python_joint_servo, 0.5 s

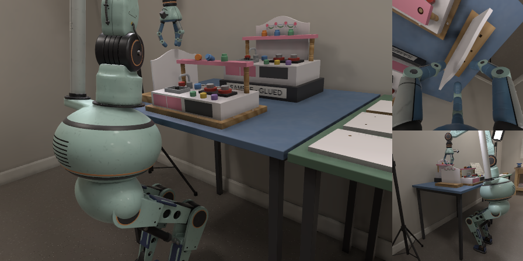R joints -31 -3 109 -7 64 -57, 329 182 999, 0 0 -100, -1 100 0, 53, tips 0 -34 147, 30 18 147, -29 17 146. Torso joints 155. Base. Camera -538 -884 1060, 63 70 -32, 72 -69 -7
arm.servo_j([-0.534, -0.056, 1.908, -0.116, 1.121, -1.001])
arm.gripper.move(0.053)
arm.move_thumb(0.000, -0.034, 0.147)
arm.move_index(0.030, 0.018, 0.147)
arm.move_middle(-0.029, 0.017, 0.146)
torso.move(0.155)
base.move(0.000, 0.000, 0.000)

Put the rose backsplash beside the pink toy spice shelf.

arm.servo_j([-0.531, -0.053, 1.919, -0.112, 1.104, -1.005])
arm.move_middle(-0.030, 0.018, 0.147)
